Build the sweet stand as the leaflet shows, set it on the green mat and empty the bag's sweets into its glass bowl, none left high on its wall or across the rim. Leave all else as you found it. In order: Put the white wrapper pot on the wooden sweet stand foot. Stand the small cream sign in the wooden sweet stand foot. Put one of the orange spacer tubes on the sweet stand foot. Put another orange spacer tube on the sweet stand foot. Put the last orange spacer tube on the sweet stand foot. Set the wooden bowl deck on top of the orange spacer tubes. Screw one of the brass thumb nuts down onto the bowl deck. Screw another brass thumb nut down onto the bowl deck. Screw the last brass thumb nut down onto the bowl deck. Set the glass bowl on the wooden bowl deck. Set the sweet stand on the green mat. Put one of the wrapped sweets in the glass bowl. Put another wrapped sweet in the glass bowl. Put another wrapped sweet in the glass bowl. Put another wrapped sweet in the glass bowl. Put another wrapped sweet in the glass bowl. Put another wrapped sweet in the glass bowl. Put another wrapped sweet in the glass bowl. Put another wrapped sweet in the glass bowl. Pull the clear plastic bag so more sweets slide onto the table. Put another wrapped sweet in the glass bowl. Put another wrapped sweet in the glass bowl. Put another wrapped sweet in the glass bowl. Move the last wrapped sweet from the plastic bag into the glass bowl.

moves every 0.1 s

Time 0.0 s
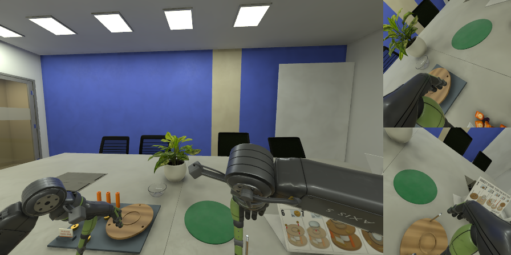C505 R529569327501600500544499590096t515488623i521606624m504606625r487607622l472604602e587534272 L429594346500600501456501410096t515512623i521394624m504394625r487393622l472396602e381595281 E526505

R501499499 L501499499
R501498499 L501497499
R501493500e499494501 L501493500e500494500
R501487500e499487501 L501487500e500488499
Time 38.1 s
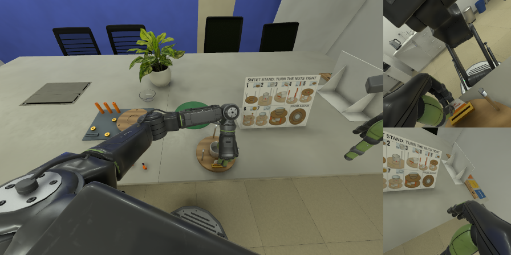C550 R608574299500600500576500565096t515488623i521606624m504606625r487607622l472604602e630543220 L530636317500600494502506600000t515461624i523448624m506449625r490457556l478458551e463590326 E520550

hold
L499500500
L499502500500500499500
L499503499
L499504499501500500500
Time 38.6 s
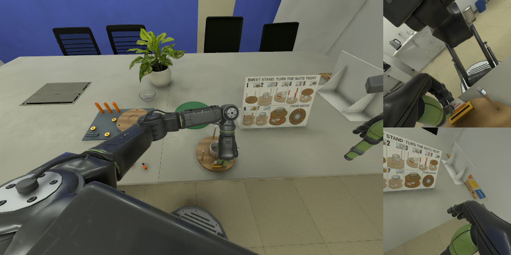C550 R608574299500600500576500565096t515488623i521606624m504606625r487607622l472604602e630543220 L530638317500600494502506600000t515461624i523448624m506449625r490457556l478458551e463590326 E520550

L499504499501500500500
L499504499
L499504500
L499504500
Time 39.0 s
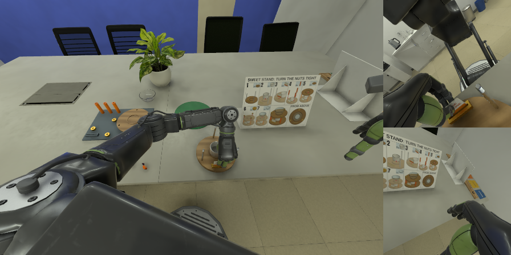C550 R608574299500600500576500565096t515488623i521606624m504606625r487607622l472604602e630543220 L530639317500600495502505600000t515461624i523448624m506449625r490457556l478458551e463591325 E520550

L499503499
L499503499
L499505500
L499499500
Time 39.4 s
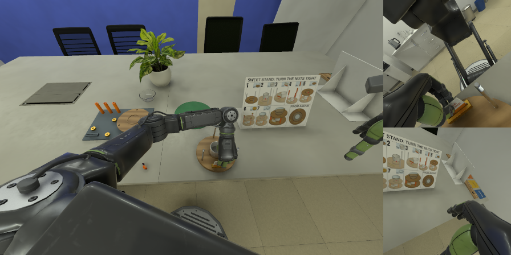C550 R608574299500600500576500565096t515488623i521606624m504606625r487607622l472604602e630543220 L530640317500600495503505600000t515461624i523448624m506449625r490457556l478458551e464592325 E520550

hold
hold
hold
Lt500485494i499506498
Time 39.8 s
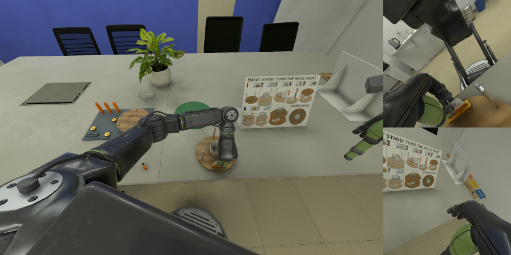C550 R608575299500600500576500565096t515488623i521606624m504606625r487607622l472604602e630543220 L530640317500600495502505600000t515461624i523448624m506449625r490457556l478458551e464591325 E520550

hold
L498499499
L498493499501500500500
L498487500
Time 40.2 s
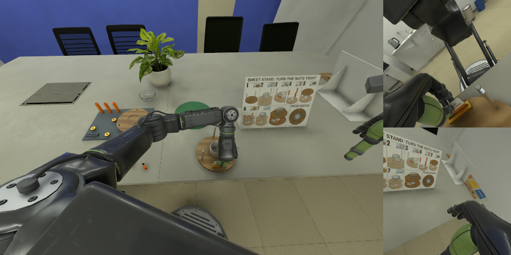C550 R608574299500600500576500565096t515488623i521606624m504606625r487607622l472604602e630543220 L530639317500600496502504600000t515461624i524448625m506449625r490457556l478458551e463591325 E520550

L499488500501501499500
hold
hold
hold
L499500500
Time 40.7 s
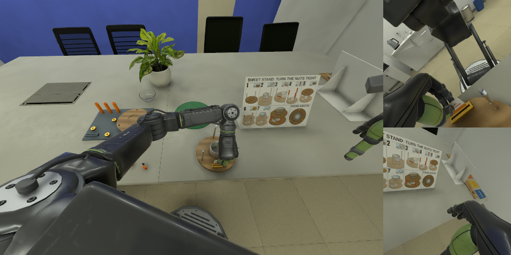C550 R608574299500600500576500565096t515488623i521606624m504606625r487607622l472604602e630543220 L530637317501600496503504600000t515461624i524448625m506449625r490457556l478458551e463590326 E520550

L499502500499499501500
L499504499
L499505499499499501500
L499505499
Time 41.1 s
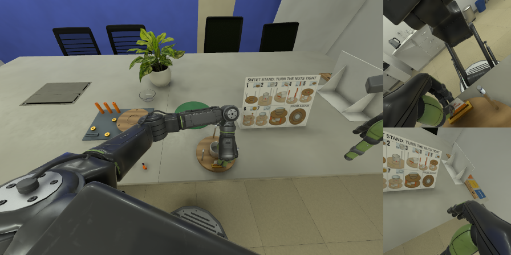C550 R608574299500600500576500565096t515488623i521606624m504606625r487607622l472604602e630543220 L530638317499600495502505600000t515461624i524448625m506449625r490457556l478458551e464591325 E520550

L499505499
L499505499500500500500
L499504500
L499504500
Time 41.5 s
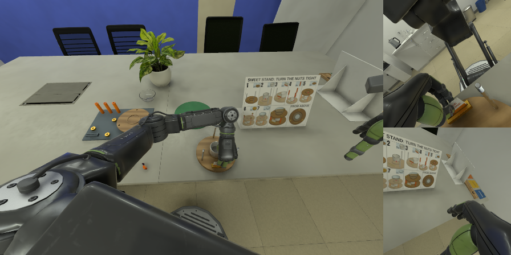C550 R608574299500600500576500565096t515488623i521606624m504606625r487607622l472604602e630543220 L530640317499600494502506600000t515461623i524448625m506449625r490457556l478458551e464592325 E520550

L499499499
hold
hold
hold
hold
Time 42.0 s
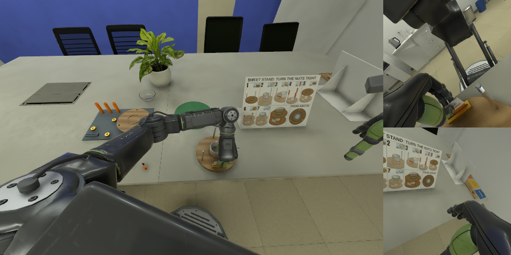C550 R608575299500600500576500565096t515488623i521606624m504606625r487607622l472604602e630543220 L530640317499600495502506600000t515461623i524448625m506449625r490457556l478458551e464592325 E520550

hold
L498495500
L498491501
L499490501
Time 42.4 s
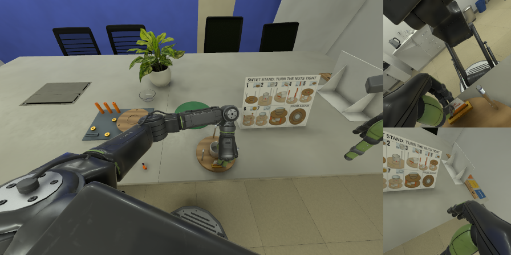C550 R608574299500600500576500565096t515488623i521606624m504606625r487607622l472604602e630543220 L530638317499600495502505600000t515461623i524448625m506449625r490457556l478458551e464591325 E520550

L499491500499500501500e502491504
hold
hold
L499499499
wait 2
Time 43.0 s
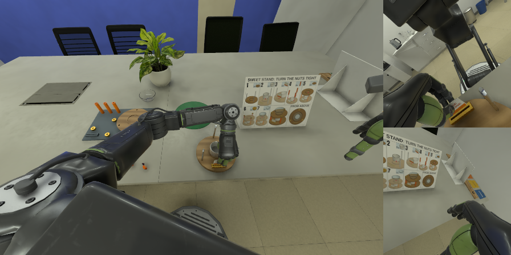C550 R608574299500600500576500565096t515488623i521606624m504606625r487607622l472604602e630543220 L530637317498600494502506600000t515461623i524448625m506449625r490457556l478458551e464589326 E520550

L499502499
L499505499
L499507500500501500500
L499507500
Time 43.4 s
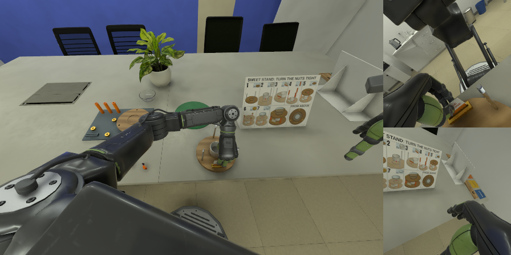C550 R608574299500600500576500565096t515488623i521606624m504606625r487607622l472604602e630543220 L530639317498600493502507600000t515461623i524448625m506449625r490457556l478458551e464590326 E520550

hold
hold
Lt500485495i498507497
hold
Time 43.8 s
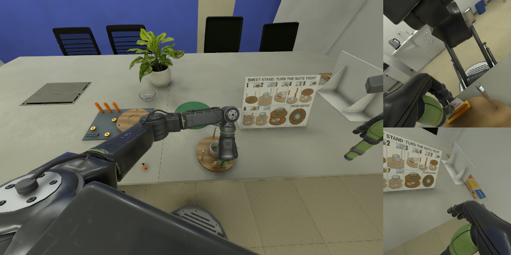C550 R608574299500600500576500565096t515488623i521606624m504606625r487607622l472604602e630543220 L530640317498600494503507600000t515461624i524448625m506449625r490457556l478458551e465590325 E520550

hold
L499500500
L499501500
L499502499
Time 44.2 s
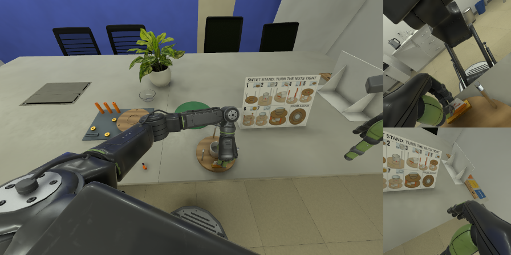C550 R608574299500600500576500565096t515488623i521606624m504606625r487607622l472604602e630543220 L530640317498600494502506600000t515461624i523448625m506449625r490457556l478458551e465590325 E520550

L499502499
L499502499
L499503499
L498504499
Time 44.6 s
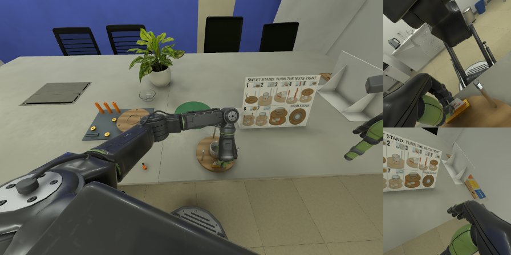C550 R608574299500600500576500565096t515488623i521606624m504606625r487607622l472604602e630543220 L530642317498600494502506600000t515461624i523448625m506449625r490457556l478458551e465591325 E520550

L498504499
L499504500
L499504500
L499499499
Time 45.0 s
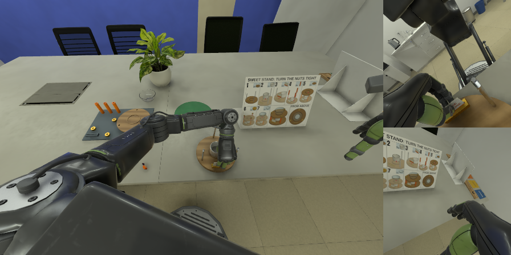C550 R608574299500600500576500565096t515488623i521606624m504606625r487607622l472604602e630543220 L530643317498600493503507600000t515461624i523448625m506449625r490457556l478458551e465591325 E520550

hold
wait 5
Lt500493498i499503499m500504498
Lt500501500i500499500m500499500
Lt500502500i500498500m500498500
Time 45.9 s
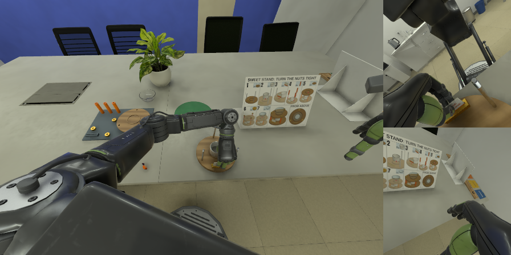C550 R608574299500600500576500565096t515488623i521606624m504606625r487607622l472604602e630543220 L530643317498600494502506600000t515462624i523447625m506448625r490457556l478458551e465591325 E520550

Lt500504500i500496500m500496500
Lt500512500i501487500m500485500r500502502l500501502
Lt500518500i500482500m500480500r500501503l500501503
Lt500513500i500486500m500484500r500502507l501503504
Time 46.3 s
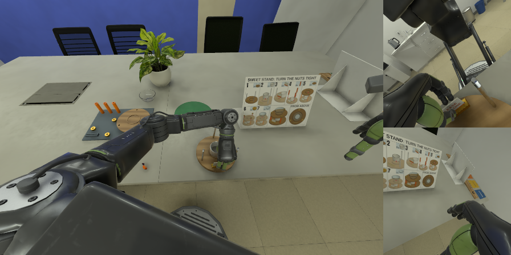C550 R608574299500600500576500565096t515488623i521606624m504606625r487607622l472604602e630543220 L530643317498600494502506600022t515473624i524435625m506435625r490458557l478459552e465591324 E520550

Lt500506500l501501505
Lr500501503
Lr500500502l500500503
L499493500r500500502
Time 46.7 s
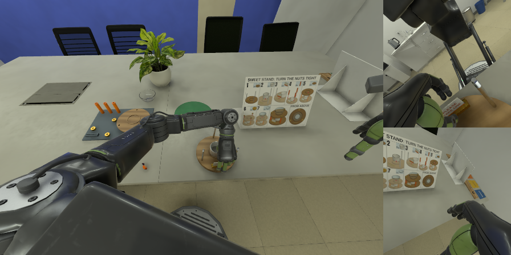C550 R608574299500600500576500565096t515488623i521606624m504606625r487607622l472604602e630543220 L530643317498600494503507600036t515479624i523428625m506428625r490459562l479460557e465591324 E520550

L499483500l500500502
L497475503501497499500r500500502
L494473508500493500500r500500502
L486473521500486500500
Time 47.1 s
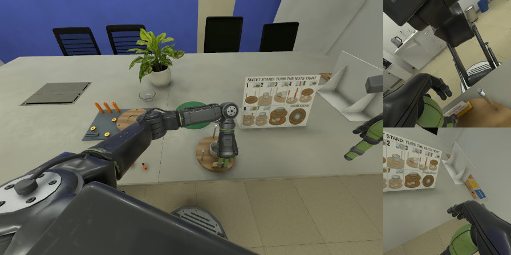C550 R608574299499600500576500565096t515488623i521606624m504606625r487607622l472604602e630543220 L529634319498600494498506600036t515479624i523428625m506427625r490460565l478460559e462589327 E520550

L476475536500479500500
L468479547500474500500
L464484552501470500500e456488506
L461488553501468501500e455487503
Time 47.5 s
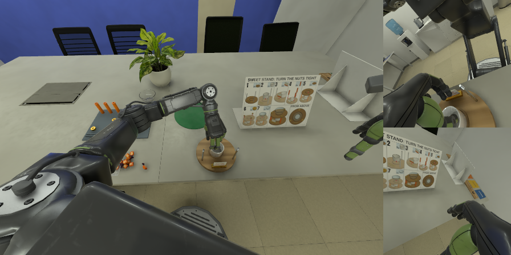C550 R608574299500600500576500565096t515488623i521606624m504606625r487607622l472604602e630543220 L517625337501600495462505592036t515479624i523428625m506427625r490460566l478460559e445584330 E520550

L458490552501466501500
L456492550500465500500
L454494549501463500500
L453495546501462501500
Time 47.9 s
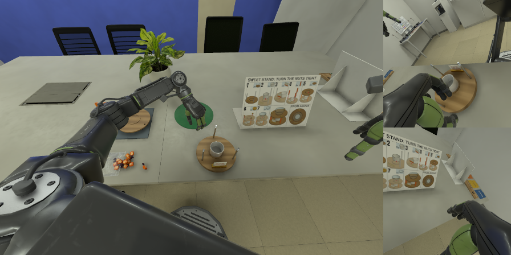C550 R608574299500600500576500565096t515488623i521606624m504606625r487607622l472604602e630543219 L501622356503600496425505566036t515479624i523428625m506427625r490460566l478460559e426581328 E520550

L451496544501462501500
L450497542501462501500e463491487
L448497541501462501500e465489486
L447497537500462501500
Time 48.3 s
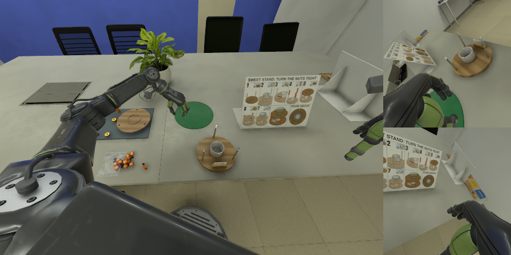C550 R608574299500600500576500565096t515488623i521606624m504606625r487607622l472604602e630543219 L477620378504600499400504507036t515479624i523428625m506427625r490460566l478460559e410577322 E520550

L445498535500462501500
L444498534500462502500
L442498532500462502500
L441499529500463501500
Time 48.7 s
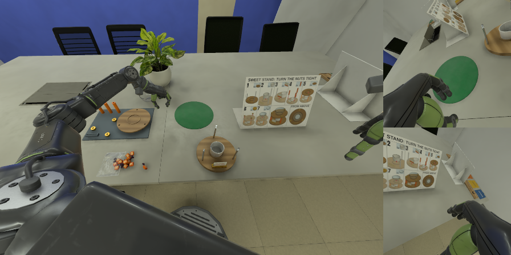C550 R608574299500600500576500565096t515488623i521606624m504606625r487607622l472604602e631543220 L456620391503600500409502458036t515479624i523428625m506427625r490460566l478460559e400574315 E520550

L441498527501465501500
L439498525500466502500e488490492
L438498522500468502500e490489493
L441497519500471501500
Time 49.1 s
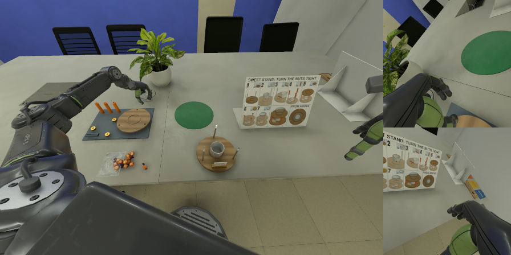C550 R608574299500600500576500565096t515488623i521606624m504606625r487607622l472604602e631543220 L427619404501600501447501415036t515479624i523428625m506427625r490460566l478460559e394570311 E520550

L447496516500475501500
L456495511500480501500
L468493507500486501500
L480493504500492501500
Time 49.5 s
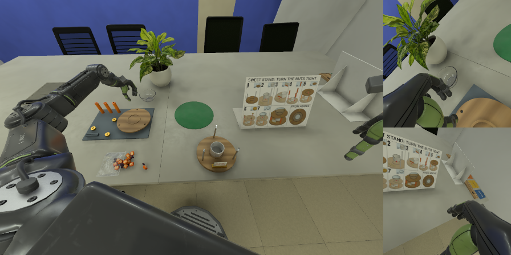C550 R608574299500600500576500565096t515488623i521606624m504606625r487607622l472604602e631543220 L407618409501600500476501403036t515479624i523428625m506427625r490460566l478460559e393569311 E520550

L493496501500497501500
hold
hold
L501498499
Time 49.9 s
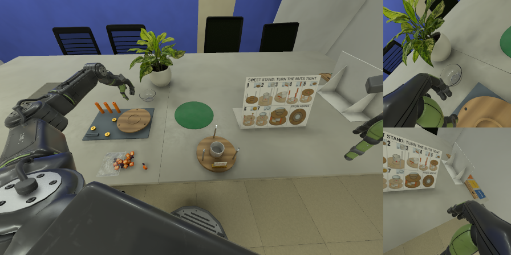C550 R608574299500600500576500565096t515488623i521606624m504606625r487607622l472604602e631543220 L405617410500600500478500402036t515479624i523428625m506427625r490460566l478460559e393568311 E520550

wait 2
L502498498
hold
L501498499
L501498499
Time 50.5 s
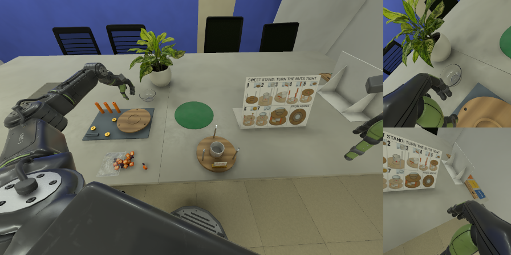C550 R608574299500600500576500565096t515488623i521606624m504606625r487607622l472604602e631543220 L405617410500600500478500402036t515479624i523428625m506427625r490460566l478460559e393568311 E520550

hold
B501501501
B507506509
B518516522
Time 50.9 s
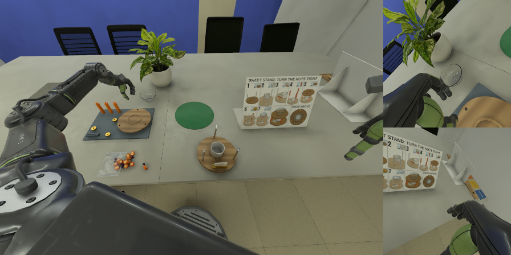C550 R608574299500600500576500565096t515488623i521606624m504606625r487607622l472604602e630543221 L405616410500600501478501402036t515479624i523428625m506427625r490460566l478460559e393568313 E520550

B528525535
B533529540
B529527536
B519518523
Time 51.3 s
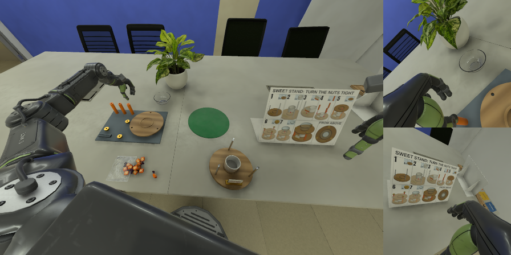C550 R608574299500600500576500565096t515488623i521606624m504606625r487607622l472604602e630543223 L405617410500600500478500402036t515479624i523428625m506427625r490460566l478460559e392568311 E520550

hold
hold
hold
hold
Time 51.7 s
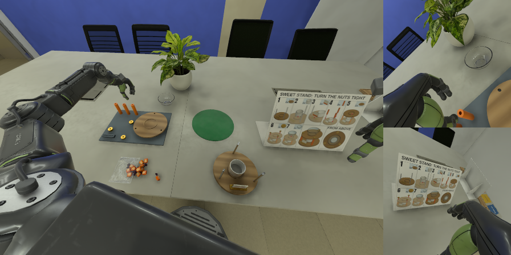C550 R609574298500600501576500564096t515488623i521606624m504606625r487607622l472604602e631544219 L406615409500600501478501402036t515479624i523428625m506427625r490460566l478460559e392568311 E520550

hold
hold
hold
hold
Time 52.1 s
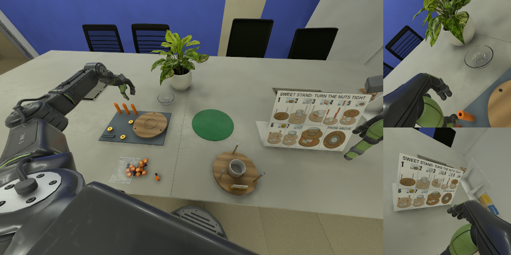C550 R608574299500600500576500565096t515488623i521606624m504606625r487607622l472604602e631543219 L406617409500600500478500402036t515479624i523428625m506427625r490460566l478460559e394568310 E520550

hold
hold
L500507499
L500514500
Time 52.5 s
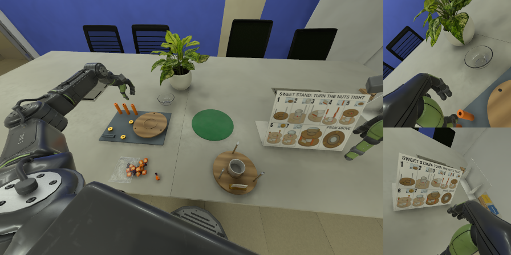C550 R608574299500600500576500565096t515488623i521606624m504606625r487607622l472604602e631543220 L405618410500600501478501402036t515479624i523428625m506427625r490460566l478460559e393569311 E520550

L500517499
L499513498
R500499498 L500507498
hold
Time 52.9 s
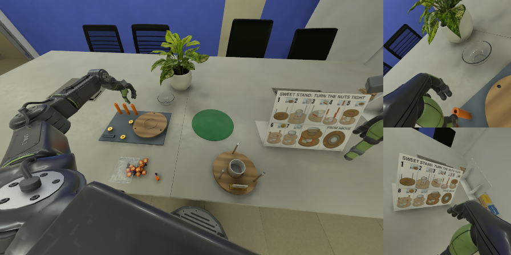C550 R608574299500600500576500565096t515488623i521606624m504606625r487607622l472604602e631543220 L405624409500600500478500402036t515479624i523428625m506427625r490460566l478460559e394571311 E520550

hold
L500498499
L500499499i500499500
L498506498t500495499i500501500m500502499
L496513497t500498500m500502500
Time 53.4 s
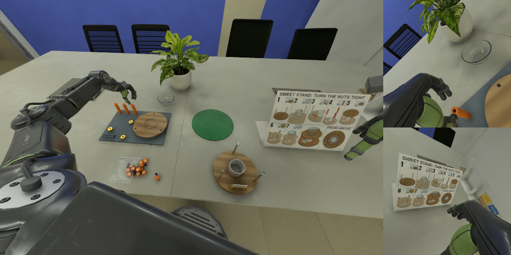C550 R608574299500600500576500565096t515488623i521606624m504606625r487607622l472604602e631543220 L405626409500600500478500402033t515477624i523428625m506428625r490460566l478460559e394571311 E520550

L496517497t500494499i500502500m500502500r500500499
L497517498t501489498i500505499m500505499r500500497l501500498
L499515498t500498500i500501500m500501500r499500500l501501500
L499511498t500504501i500499501m500499501r500500501
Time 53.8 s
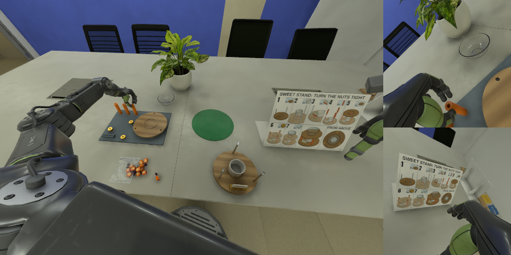C550 R608574299500600500576500565096t515488623i521606624m504606625r487607622l472604602e631543220 L404633409500600500478500402024t516470623i523432625m506432624r490460565l479461558e395574311 E520550

L500505498
L500501499l500500501
hold
hold
Lt500495500i500506500m500506500
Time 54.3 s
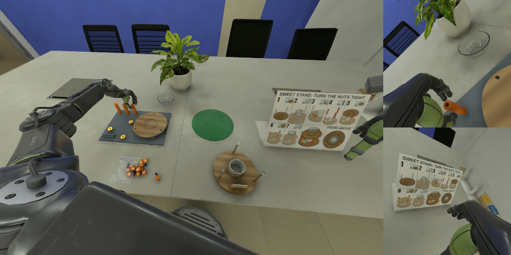C550 R608574299500600500576500565096t515488623i521606624m504606625r487607622l472604602e631543220 L403634409500600500478500402032t515476624i524429626m506429626r490460566l479461560e396575311 E520550

hold
Lt500495500i500507500m500506500
Lt500496500i500507500m500506500
Lt500496500i500506500m500506500
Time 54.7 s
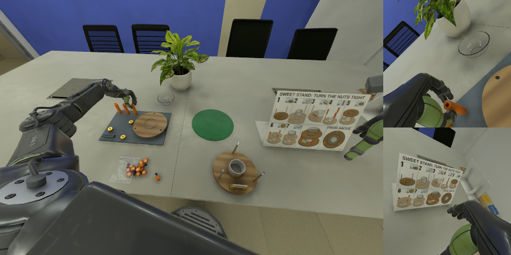C550 R608574299500600500576500565096t515488623i521606624m504606625r487607622l472604602e631543220 L403634409500600500478500402019t515471624i524437626m506436626r490460566l479461560e396575311 E520550

Li500507499m500506499
Lt500501500i500507499m500501499
Lt500499500i500503500m500501500
Lt500492498i499502499m500503499r500500499l500500499
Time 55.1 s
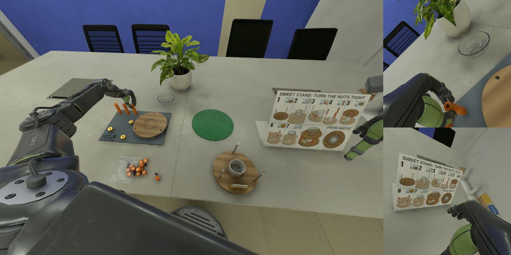C550 R608574299500600500576500565096t515488623i521606624m504606625r487607622l472604602e631543220 L403634409500600500478501402015t515471625i524443626m506440625r490460566l479461560e396575311 E520550

Lt501485496i499503498m500506498r500500497l500500497
L501497499t501487496l501500497
L501488499t501488496i499506498m500507497r500500497
L500479499t501489497r500500497l501499497
